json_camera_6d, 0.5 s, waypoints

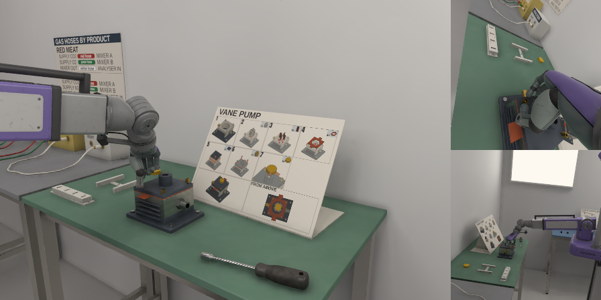R -223 93 940, 2 97 24, -22 -23 95, 4, tips 17 31 104, 18 64 105, 7 36 87, -8 31 78, -18 33 70. Base. Camera 1235, -1 -97 -25
{"arm": {"position": [-0.223, 0.093, 0.940], "rotation": [-0.976, 0.071, -0.205, -0.216, -0.226, 0.950], "gripper": 0.004, "thumb": [0.017, 0.031, 0.104], "index": [0.018, 0.064, 0.105], "middle": [0.007, 0.036, 0.087], "ring": [-0.008, 0.031, 0.078], "little": [-0.018, 0.033, 0.070]}, "base": [0.000, 0.000, 0.000]}

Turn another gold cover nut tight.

{"arm": {"position": [-0.226, 0.092, 0.943], "rotation": [-0.123, 0.243, -0.962, -0.992, -0.019, 0.122], "gripper": 0.003, "thumb": [0.017, 0.031, 0.105], "index": [0.018, 0.065, 0.105], "middle": [0.007, 0.036, 0.087], "ring": [-0.008, 0.031, 0.078], "little": [-0.018, 0.033, 0.070]}, "base": [0.000, 0.000, 0.000]}
